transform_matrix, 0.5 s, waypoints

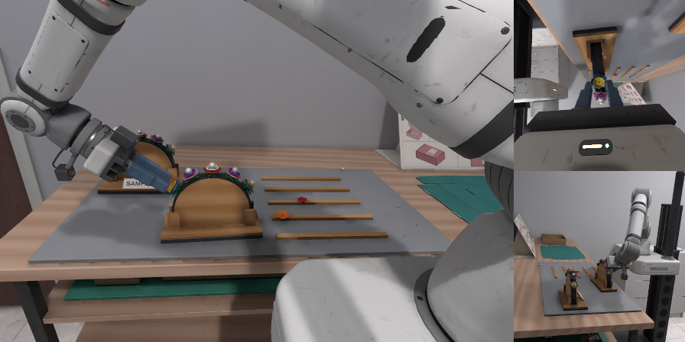R 389 391 123, 6 -80 -59, 100 6 1, 27. Base. Camera -102 277 367, 91 -12 -41, -10 -99 5
matrix: -0.029 0.998 0.059 0.389 0.593 0.065 -0.802 0.391 -0.805 0.012 -0.594 0.123; gripper: 0.027
base: 0.000 0.000 0.000

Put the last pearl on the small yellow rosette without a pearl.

matrix: -0.026 0.998 0.050 0.438 0.689 0.054 -0.723 0.348 -0.724 0.015 -0.689 0.141; gripper: 0.021
